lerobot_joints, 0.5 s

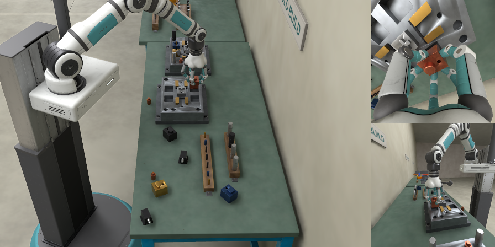R joints -61 56 78 0 46 36, 370 556 976, 0 0 -100, 91 42 0, 38, tips 0 -30 146, 33 -11 146, 13 22 145, -13 22 145, -27 -9 145. Torso joints 846. Base. Camera 1019 -1078 2164, -30 71 -64, 92 40 1
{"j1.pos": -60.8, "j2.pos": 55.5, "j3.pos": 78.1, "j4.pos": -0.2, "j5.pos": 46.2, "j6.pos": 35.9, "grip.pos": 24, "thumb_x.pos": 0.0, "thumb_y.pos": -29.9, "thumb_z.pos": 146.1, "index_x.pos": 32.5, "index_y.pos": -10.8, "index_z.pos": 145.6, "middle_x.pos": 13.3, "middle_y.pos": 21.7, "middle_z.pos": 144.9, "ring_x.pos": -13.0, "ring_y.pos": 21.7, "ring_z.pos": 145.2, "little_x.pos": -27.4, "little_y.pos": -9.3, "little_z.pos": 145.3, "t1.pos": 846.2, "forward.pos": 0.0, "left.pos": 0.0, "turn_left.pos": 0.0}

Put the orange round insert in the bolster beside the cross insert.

{"j1.pos": -60.5, "j2.pos": 57.4, "j3.pos": 76.4, "j4.pos": 0.9, "j5.pos": 46.8, "j6.pos": 34.9, "grip.pos": 14, "thumb_x.pos": 0.0, "thumb_y.pos": 2.2, "thumb_z.pos": 126.1, "index_x.pos": -9.4, "index_y.pos": 1.4, "index_z.pos": 117.5, "middle_x.pos": 12.3, "middle_y.pos": -14.2, "middle_z.pos": 124.9, "ring_x.pos": -12.9, "ring_y.pos": -14.2, "ring_z.pos": 126.2, "little_x.pos": 12.6, "little_y.pos": 3.9, "little_z.pos": 114.3, "t1.pos": 846.5, "forward.pos": -0.1, "left.pos": -0.2, "turn_left.pos": 0.0}
